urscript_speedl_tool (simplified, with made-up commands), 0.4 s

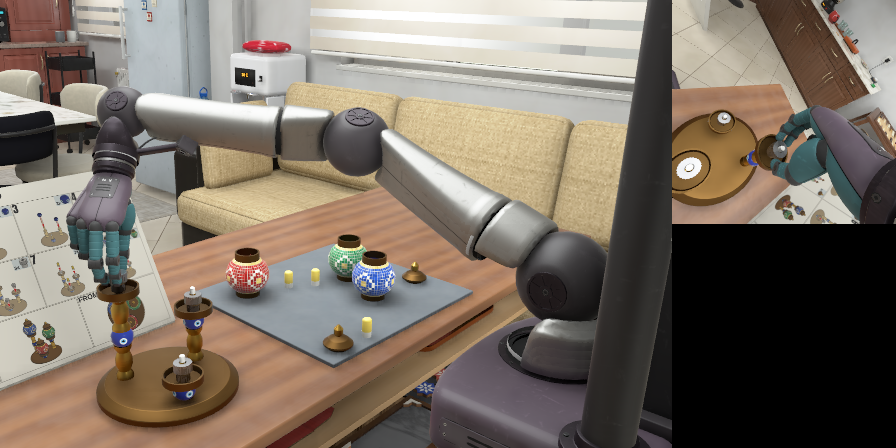R -306 376 901, -2 100 1, -5 1 -100, 27, tips 15 25 124, 24 68 125, 6 67 125, -10 41 66, -21 39 60. Base. Camera 566, 1 31 95, 100 -2 0

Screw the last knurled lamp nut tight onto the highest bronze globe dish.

speedl(in_tool([0.001, 0.000, 0.000, 0.00, 0.02, -0.12]), a=5)
rq_move(208)
set_thumb([0.000, 0.007, 0.000])
set_index([0.000, -0.013, 0.000])
set_middle([0.000, -0.013, 0.000])
set_ring([0.000, 0.000, 0.000])
set_little([0.000, 0.000, 0.000])
set_base([0.000, 0.000, 0.000])
